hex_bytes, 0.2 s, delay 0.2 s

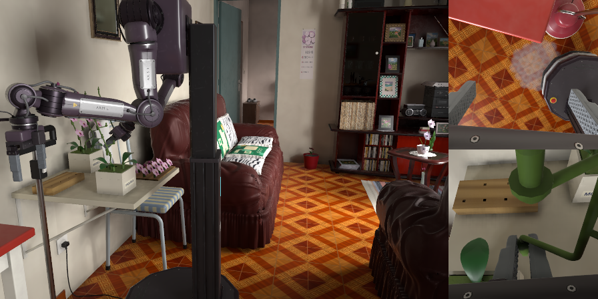R -534 358 1589, -72 69 10, 15 1 99, 12. L -544 289 957, 0 100 0, 4 0 100, 110. Base. Camera 542, 0 23 97, 100 0 0

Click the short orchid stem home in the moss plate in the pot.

6C16DA7AC800800800FFF8037F9804800800800000800800800
